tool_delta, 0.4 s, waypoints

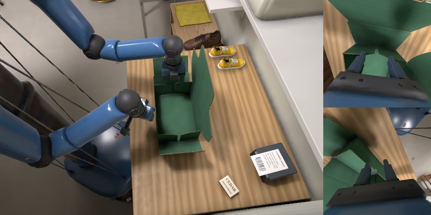R -94 742 365, 12 96 25, -94 3 33, 37. L 21 766 544, 1 100 0, 100 -1 6, 64. Base. Camera 868, -4 88 48, 100 4 0

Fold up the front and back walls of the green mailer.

R558483485508500529504 L501501507501500500499 B500500500
